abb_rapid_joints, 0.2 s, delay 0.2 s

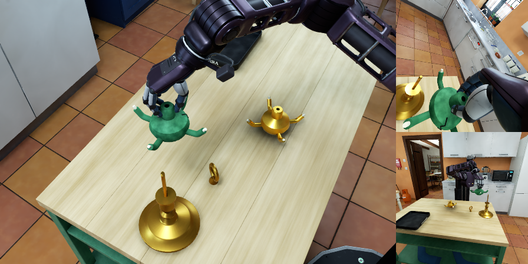R joints 124 55 -109 83 91 -68 29, 580 -302 293, 0 0 -100, 100 -1 0, 20, tips 13 23 104, 17 57 106, 3 56 106, -11 49 102, -24 51 92. Torso joints 635. Base. Camera 638 201 836, -14 -62 -77, -97 23 -1
MoveAbsJ [124.2,54.7,-109.3,82.5,90.6,-68.4,28.6], vmax, fine, tool0;
g_MoveTo 20.0;
Set_thumb [12.5,23.5,103.9];
Set_index [17.0,56.5,105.5];
Set_middle [2.7,55.6,105.9];
Set_ring [-10.6,49.3,102.3];
Set_little [-23.6,51.4,92.0];
Set_torso [635.4];
Set_base [0.0,0.0,0.0];

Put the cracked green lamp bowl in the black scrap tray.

MoveAbsJ [125.1,67.1,-113.5,86.4,83.8,-67.5,31.3], vmax, fine, tool0;
g_MoveTo 5.6;
Set_thumb [15.4,51.7,92.0];
Set_index [16.6,38.0,99.3];
Set_middle [3.7,44.5,101.5];
Set_ring [-10.6,48.7,102.3];
Set_little [-23.5,51.3,92.0];
